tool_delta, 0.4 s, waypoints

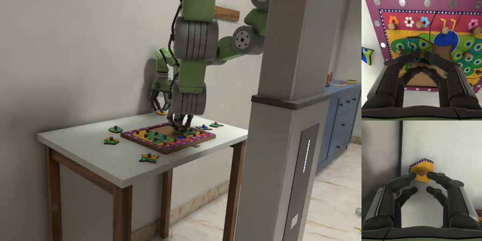R -78 331 1450, 0 100 0, 88 0 -47, 21, tips 19 -18 146, 18 18 146, -18 17 146, -18 -18 146. L 17 326 1131, 1 100 3, -65 3 -76, 8, tips 18 12 147, 18 -12 147, -18 -6 146, -18 6 145. Base. Camera 363, 2 26 97, 100 -7 0

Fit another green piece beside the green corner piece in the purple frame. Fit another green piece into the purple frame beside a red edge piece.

R500500508500500500489t500506500i500494500m500495500r500505500 L504496505500500500506t500503500i500497500m500498500r500503500 B500500500
